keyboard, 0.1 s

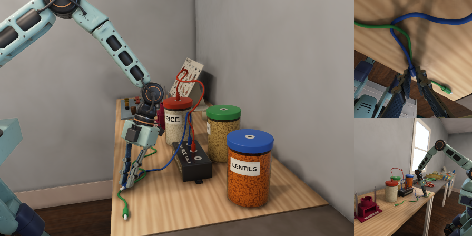R -175 453 772, -32 92 -23, 85 17 -49, 14. Base. Camera 487, -1 32 95, 100 4 0

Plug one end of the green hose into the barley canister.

> r7 w3 e5 x14
